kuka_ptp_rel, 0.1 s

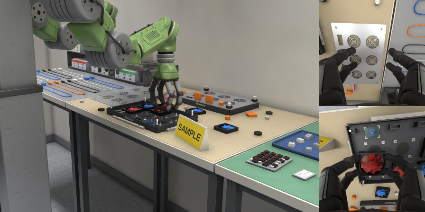R joints -19 -38 71 71 46 -130 -21, 389 -97 72, 1 -1 -100, 7 100 -1, 53, tips 19 -34 146, 18 35 146, -18 35 146, -18 -34 146. L joints 22 -16 65 64 120 148 8, 453 349 129, 0 0 -100, 0 100 0, 68, tips 19 42 147, 18 -42 147, -18 -42 146, -18 42 146. Torso joints 755. Base. Camera -411 -953 382, 65 72 -26, 75 -67 1

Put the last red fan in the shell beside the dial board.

R: PTP_REL {A1 -0.54, A2 0.29, A3 -1.58, A4 0.34, A5 -1.20, A6 1.75, A7 -1.61}
R: GRIP(37.8)
L: GRIP(68.7)
